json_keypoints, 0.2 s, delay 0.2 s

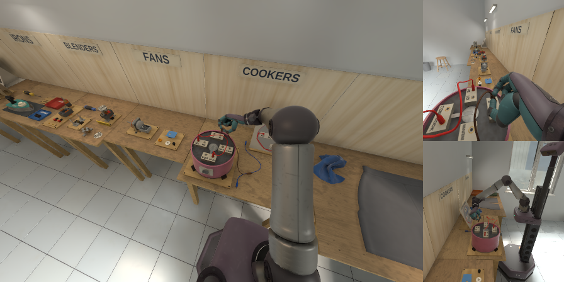R 496 373 235, -52 42 -74, 34 90 27, 1, tips 17 34 106, 19 56 108, 7 45 63, -10 43 56, -22 41 51. Base. Camera 10 189 795, 55 28 -78, 45 -89 0
{"arm": {"points": [558.1, 322.8, 324.7, 492.1, 363.4, 232.4, 499.3, 382.5, 238.1], "thumb": [17.4, 34.4, 105.9], "index": [19.3, 56.3, 108.0], "middle": [6.8, 44.8, 63.1], "ring": [-10.1, 43.2, 55.7], "little": [-21.7, 41.5, 51.1]}, "base": [0.0, 0.0, 0.000]}

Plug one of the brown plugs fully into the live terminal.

{"arm": {"points": [574.7, 362.1, 292.7, 499.2, 409.7, 211.8, 510.8, 426.0, 213.1], "thumb": [17.5, 39.4, 104.0], "index": [20.0, 49.0, 103.5], "middle": [6.8, 44.9, 63.1], "ring": [-10.1, 42.9, 55.6], "little": [-21.1, 40.8, 51.2]}, "base": [0.0, -0.1, 0.000]}
